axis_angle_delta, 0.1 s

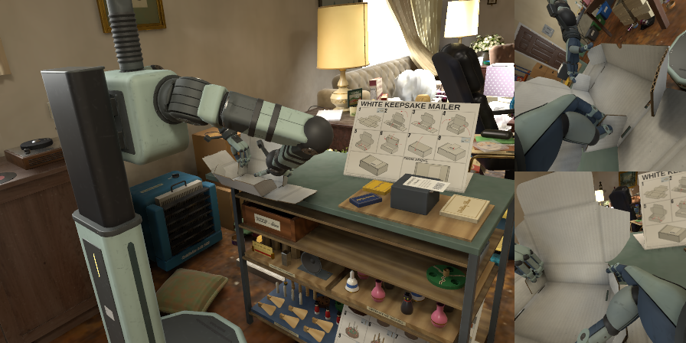R 465 -87 792, 8 82 -57, 97 -19 -15, 81, tips 13 -29 91, 19 106 93, 1 111 91, -11 108 90. L 522 111 776, 11 0 -99, 5 100 1, 0, tips 14 -34 104, 18 -45 106, 4 -43 105, -10 -42 102. Base. Camera -503 -949 1283, 68 65 -35, 66 -74 -9

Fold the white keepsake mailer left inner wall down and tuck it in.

right position: 0.0 0.0 0.0; rotation: 0.98 0.21 -0.03 0.5; thumb: 0.0 0.0 0.0; index: 0.2 0.8 -0.6; middle: 1.2 -2.1 0.7; ring: 0.0 0.0 0.0
left position: 0.1 0.2 -0.5; rotation: 0.73 -0.09 0.68 0.3; thumb: 0.0 -2.4 -1.2; index: -0.2 1.7 -0.8; middle: 0.0 0.4 -0.3; ring: 0.0 0.2 -0.1
base: 0.0 0.0 0.0
